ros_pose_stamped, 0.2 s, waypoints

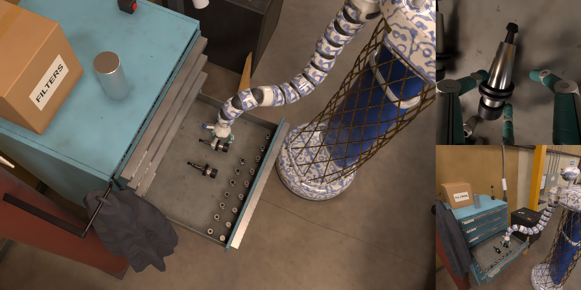R 758 -80 34, 22 14 -97, -76 -60 -26, 83, tips 0 -49 147, 43 25 147, -43 25 146. Camera 1083 645 2008, -15 -33 -93, -93 35 2
pose: {position: {x: 0.7581, y: -0.0797, z: 0.0336}, orientation: {x: -0.891, y: 0.434, z: -0.070, w: 0.112}}
gripper: {position: 0.0826}
thumb: {thumb_x: 0.0000, thumb_y: -0.0486, thumb_z: 0.1466}
index: {index_x: 0.0425, index_y: 0.0251, index_z: 0.1468}
middle: {middle_x: -0.0433, middle_y: 0.0249, middle_z: 0.1464}

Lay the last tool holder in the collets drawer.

pose: {position: {x: 0.7575, y: -0.0807, z: 0.0336}, orientation: {x: -0.899, y: 0.417, z: -0.070, w: 0.109}}
gripper: {position: 0.0802}
thumb: {thumb_x: 0.0000, thumb_y: -0.0450, thumb_z: 0.1463}
index: {index_x: 0.0426, index_y: 0.0254, index_z: 0.1466}
middle: {middle_x: -0.0433, middle_y: 0.0248, middle_z: 0.1467}
